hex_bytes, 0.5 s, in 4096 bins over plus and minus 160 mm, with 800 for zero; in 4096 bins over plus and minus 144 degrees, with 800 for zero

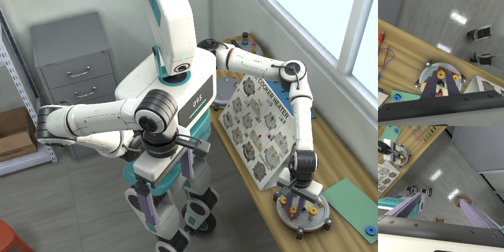R -87 749 507, 0 100 0, -54 0 -84, 128. L 280 1199 737, 0 100 0, -81 0 59, 25. Base. Camera 1299, -4 72 69, 100 6 0

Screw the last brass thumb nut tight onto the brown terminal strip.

8008008008008008000008127FF8597FF7FF7F1D69800800800
